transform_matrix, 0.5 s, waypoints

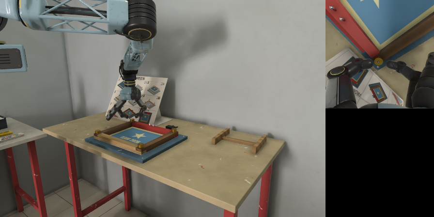R 642 231 65, -1 -1 -100, -95 33 1, 33, tips 0 -29 158, 30 125 157, 0 27 160, -30 124 157. Camera 169 -948 433, 48 84 -25, 86 -50 -2
matrix: -0.325 -0.946 -0.014 0.642 -0.946 0.325 -0.010 0.231 0.014 0.010 -1.000 0.065; gripper: 0.033; thumb: 0.000 -0.029 0.158; index: 0.030 0.125 0.157; middle: 0.000 0.027 0.160; ring: -0.030 0.124 0.157

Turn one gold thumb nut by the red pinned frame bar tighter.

matrix: -0.330 -0.944 -0.001 0.644 -0.944 0.330 -0.003 0.231 0.003 0.000 -1.000 0.048; gripper: 0.032; thumb: 0.000 -0.030 0.158; index: 0.030 0.124 0.158; middle: 0.000 0.027 0.159
